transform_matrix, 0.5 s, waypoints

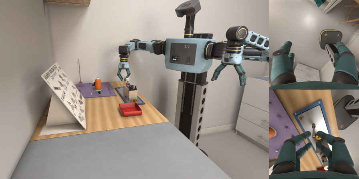R 334 -363 107, 0 0 -100, -64 77 0, 14, tips 18 -16 131, 19 15 131, -19 13 130, -19 -13 131. L 285 360 219, 0 0 -100, 0 -100 0, 112, tips 19 66 131, 19 -66 131, -19 -66 131, -19 66 131. Base. Camera 1187 594 406, -68 -67 -29, -70 71 2
right matrix: -0.766 -0.643 -0.003 0.334 -0.643 0.766 0.002 -0.363 0.001 0.003 -1.000 0.107; gripper: 0.014; thumb: 0.018 -0.016 0.131; index: 0.019 0.015 0.131; middle: -0.019 0.013 0.130; ring: -0.019 -0.013 0.131
left matrix: 1.000 0.001 -0.002 0.285 0.001 -1.000 0.001 0.360 -0.002 -0.001 -1.000 0.219; gripper: 0.112; thumb: 0.019 0.066 0.131; index: 0.019 -0.066 0.131; middle: -0.019 -0.066 0.131; ring: -0.019 0.066 0.131
base: 0.000 0.000 0.000

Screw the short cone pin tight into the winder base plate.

right matrix: 0.454 -0.891 0.002 0.312 -0.891 -0.454 0.000 -0.360 0.001 -0.002 -1.000 0.107; thumb: 0.018 -0.015 0.131; middle: -0.019 0.014 0.131
left matrix: 1.000 0.001 -0.001 0.285 0.001 -1.000 0.000 0.360 -0.001 0.000 -1.000 0.219
